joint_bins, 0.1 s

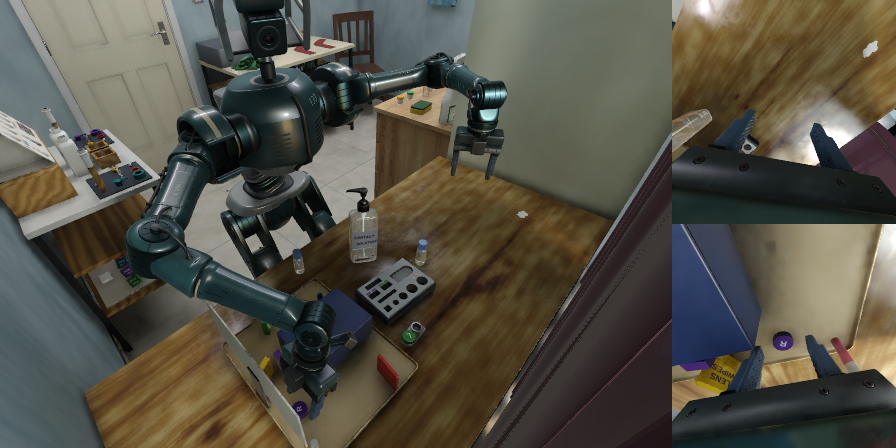R joints 86 47 -108 78 -102 78 -54, 523 -373 43, 0 -27 -96, 100 -3 0, 59. L joints 102 56 -94 97 -83 95 159, 476 297 234, 0 0 -100, 88 47 0, 78. Torso joints 348. Base. Camera 799 -509 744, -56 52 -65, 71 71 -5

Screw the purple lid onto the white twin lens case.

128 128 128 128 128 128 128 137 128 128 128 128 128 128 128 180 128 128 128 128
